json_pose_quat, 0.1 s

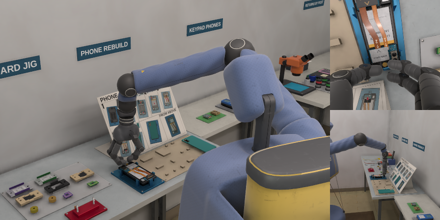R 775 137 39, -1 4 -100, -12 99 4, 9, tips 0 -16 159, 15 15 160, -15 15 160. Base. Camera -699 555 935, 85 -34 -40, -37 -93 1
{"arm": {"position": [0.775, 0.137, 0.039], "rotation": [0.002, 0.060, -0.998, -0.021], "gripper": 0.009, "thumb": [0.000, -0.016, 0.159], "index": [0.015, 0.015, 0.160], "middle": [-0.015, 0.015, 0.160]}, "base": [0.000, 0.000, 0.000]}

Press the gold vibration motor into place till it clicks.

{"arm": {"position": [0.776, 0.135, 0.039], "rotation": [0.000, -0.018, -0.999, -0.029], "gripper": 0.008, "index": [0.015, 0.015, 0.161]}}
